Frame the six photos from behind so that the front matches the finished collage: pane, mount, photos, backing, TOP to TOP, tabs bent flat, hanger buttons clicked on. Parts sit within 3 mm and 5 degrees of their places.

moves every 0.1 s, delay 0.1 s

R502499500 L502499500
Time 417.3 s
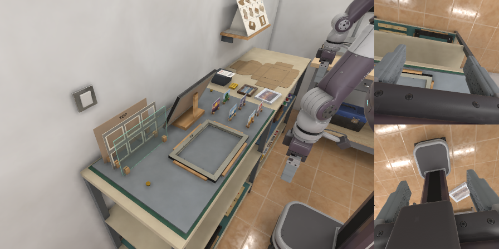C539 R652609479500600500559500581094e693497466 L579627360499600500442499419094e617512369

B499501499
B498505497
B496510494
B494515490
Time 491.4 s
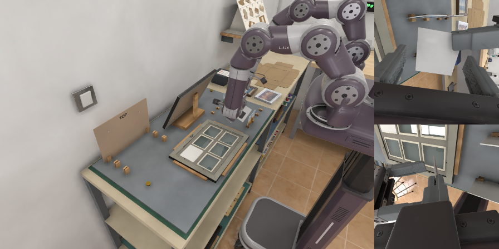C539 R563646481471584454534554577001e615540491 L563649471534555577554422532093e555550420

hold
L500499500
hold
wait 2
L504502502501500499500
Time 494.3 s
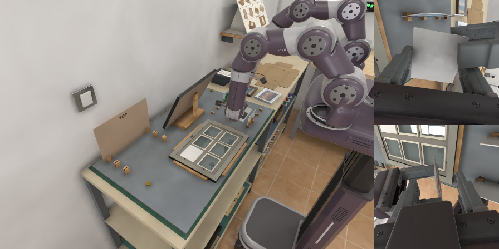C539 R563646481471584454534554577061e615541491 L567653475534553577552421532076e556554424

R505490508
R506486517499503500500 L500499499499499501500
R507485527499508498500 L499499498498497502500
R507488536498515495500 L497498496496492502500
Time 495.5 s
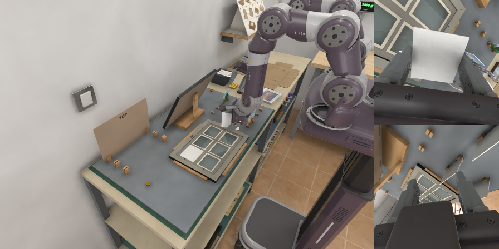C539 R568646528460588473591542503061e623541511 L550655455480586547507454588076e566538423

R500515534495535490500 L465512448488463497500
R501514525496531491500 L466515450491465493500
R501511517497525493500 L467517452492467487500
R500508509498518495500 L472519456493470483500
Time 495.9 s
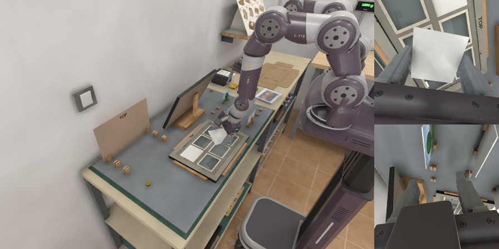C539 R569652541463592485586527456061e621546517 L535662433472594518456471585076e563538418

R500505504499511497500 L478519463493474482500
R501502501500506498500 L485517472495479483500
L489514479497484487500
L493513486497489492500
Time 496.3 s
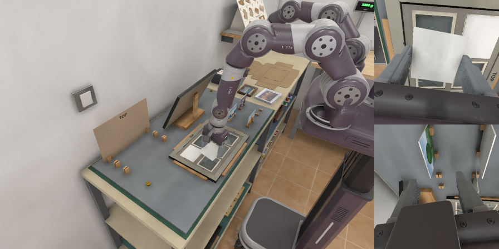C539 R569655543466593489579522443061e619547518 L526670419494600503424494564076e552546411

L496513492498494496500
L498509496
L500504498
hold
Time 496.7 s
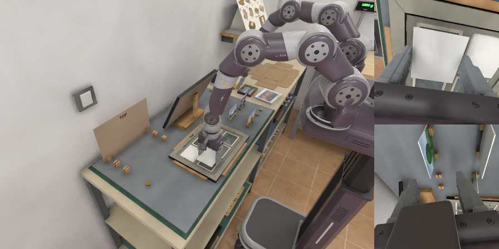C539 R569655543466593489579522443061e619547517 L524675416500600501419500558076e547552409

hold
hold
R501501504499500499460 L501504500
R500504509497500497500 L501508500
R500509517495500494500 L501511500
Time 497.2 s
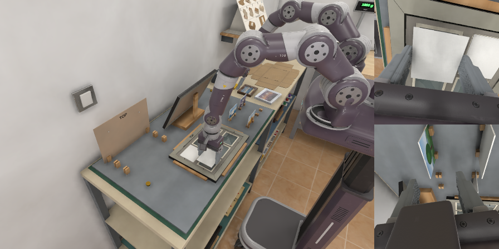C539 R569655544466593488579522443061e619548518 L524676416499600501419499558076e547553409

R500512523494500491500e496515510 L501511500e504514500
R501515524494500491500 L501508500
R501517520494500492500 L501505500
R500519510496500494500
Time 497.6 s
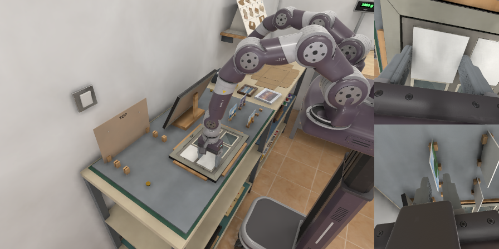C539 R569660553477595480581507442021e616559525 L524681416500600500419499558076e548558409

R498519501 L501500499
R498517496
R498513496
R499507497e501513497 Le499501501
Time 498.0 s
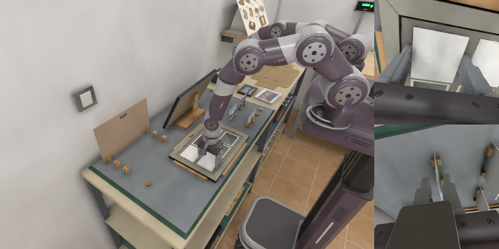C539 R568668555483596476581500442021e615572527 L524682416499600500419499558076e548559409

hold
hold
hold
hold
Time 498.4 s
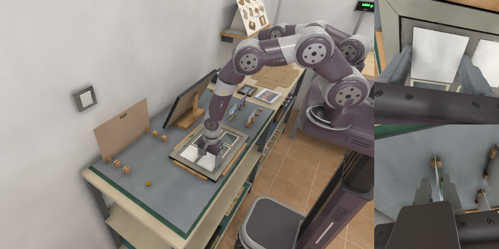C539 R568670555483596477581501442021e615574526 L524681416499600500419499558076e548559409

hold
L502499500500499500500
hold
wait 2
R501499499500500500478 L500499499500500500505
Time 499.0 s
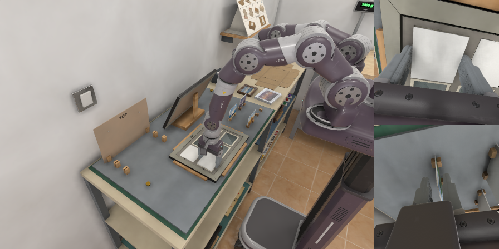C539 R568670555483596477581501442021e615574526 L524681416499600500418499558076e548558409

hold
hold
hold
R500494500 L501496500
